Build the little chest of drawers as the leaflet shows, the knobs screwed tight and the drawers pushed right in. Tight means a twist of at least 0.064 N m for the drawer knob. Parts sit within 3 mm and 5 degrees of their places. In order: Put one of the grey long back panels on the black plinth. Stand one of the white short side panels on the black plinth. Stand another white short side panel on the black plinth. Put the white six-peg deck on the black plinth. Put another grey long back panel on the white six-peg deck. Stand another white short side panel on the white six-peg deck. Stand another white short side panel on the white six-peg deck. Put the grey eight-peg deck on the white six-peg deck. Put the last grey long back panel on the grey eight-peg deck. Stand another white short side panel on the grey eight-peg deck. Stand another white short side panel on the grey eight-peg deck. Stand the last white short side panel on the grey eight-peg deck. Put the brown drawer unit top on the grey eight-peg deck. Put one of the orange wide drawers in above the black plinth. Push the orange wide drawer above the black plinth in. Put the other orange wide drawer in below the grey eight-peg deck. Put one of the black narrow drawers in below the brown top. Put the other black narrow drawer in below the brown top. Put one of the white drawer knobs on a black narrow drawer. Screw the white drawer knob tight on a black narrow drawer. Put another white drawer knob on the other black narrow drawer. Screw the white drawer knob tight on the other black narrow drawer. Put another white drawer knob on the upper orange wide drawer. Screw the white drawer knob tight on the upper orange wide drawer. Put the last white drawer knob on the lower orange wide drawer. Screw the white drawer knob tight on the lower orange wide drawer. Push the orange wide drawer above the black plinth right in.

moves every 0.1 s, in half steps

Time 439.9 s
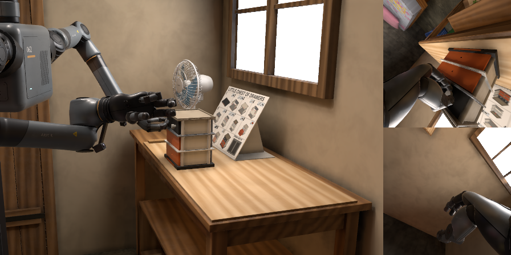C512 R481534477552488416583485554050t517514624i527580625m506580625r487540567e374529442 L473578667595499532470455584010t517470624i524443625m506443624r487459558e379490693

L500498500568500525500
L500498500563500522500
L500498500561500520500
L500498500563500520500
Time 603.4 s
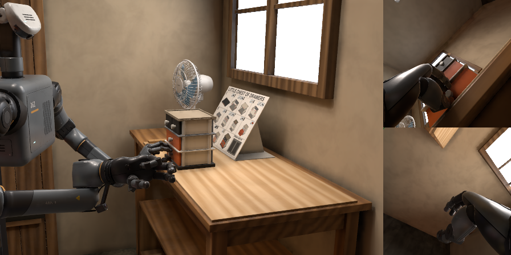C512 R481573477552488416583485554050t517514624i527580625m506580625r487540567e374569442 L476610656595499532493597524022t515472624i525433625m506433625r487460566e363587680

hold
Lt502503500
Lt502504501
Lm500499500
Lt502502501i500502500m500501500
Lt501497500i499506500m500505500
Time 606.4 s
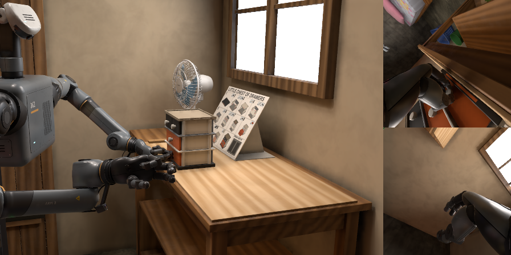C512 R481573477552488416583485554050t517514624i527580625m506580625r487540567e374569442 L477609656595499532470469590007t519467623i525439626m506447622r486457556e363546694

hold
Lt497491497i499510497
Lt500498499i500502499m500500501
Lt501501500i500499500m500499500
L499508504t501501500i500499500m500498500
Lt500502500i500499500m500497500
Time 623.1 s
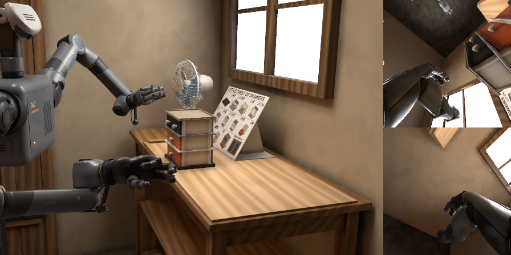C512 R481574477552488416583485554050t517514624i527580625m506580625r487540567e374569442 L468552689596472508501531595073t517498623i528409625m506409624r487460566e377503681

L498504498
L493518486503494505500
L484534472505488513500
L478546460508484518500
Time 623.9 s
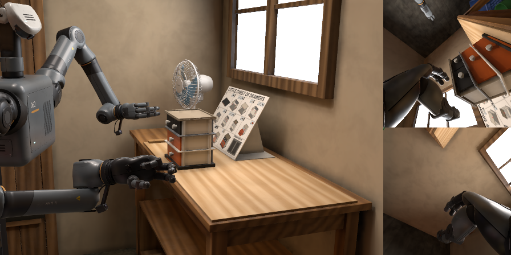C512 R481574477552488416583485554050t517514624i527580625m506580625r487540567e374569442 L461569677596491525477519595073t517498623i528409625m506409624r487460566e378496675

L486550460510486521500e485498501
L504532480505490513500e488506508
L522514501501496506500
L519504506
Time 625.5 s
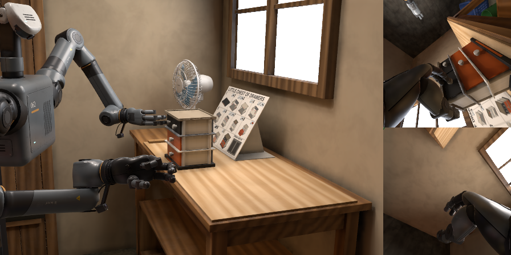C512 R481573477552488416583485554050t517514624i527580625m506580625r487540567e374569442 L467577674595500532468511594073t517498623i528409625m506409624r487460566e376498678

L475500491
L447502478
L431506460
L429510450
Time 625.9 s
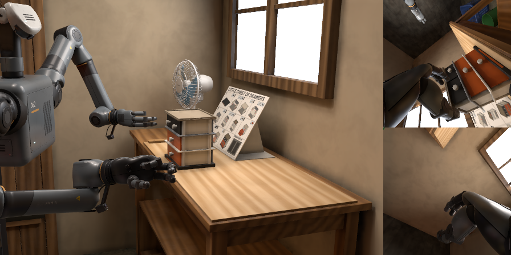C512 R481573477552488416583485554050t517514624i527580625m506580625r487540567e374569442 L458577670595500532468511594073t517498623i528409625m506409624r487460566e376495675

L440510454
L454510465
L475506482
L493502494
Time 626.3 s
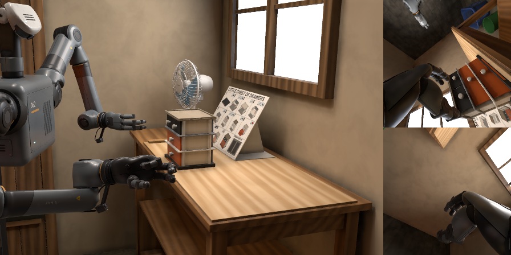C512 R481573477552488416583485554050t517514624i527580625m506580625r487540567e374569442 L447579662595500533468511594073t517498623i528409625m506409624r487460566e376494674

hold
hold
hold
hold
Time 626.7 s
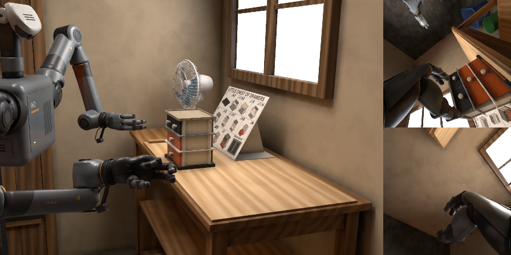C512 R481573477552488416583485554050t517514624i527580625m506580625r487540567e374569442 L448579662595500532468511594073t517498623i528409625m506409624r487460566e376494674

hold
hold
hold
hold
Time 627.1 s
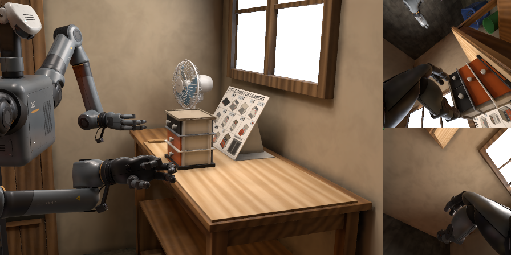C512 R481574477552488416583485554050t517514624i527580625m506580625r487540567e374569442 L448579662595500532468511594073t517498623i528409625m506409624r487460566e376494674

done
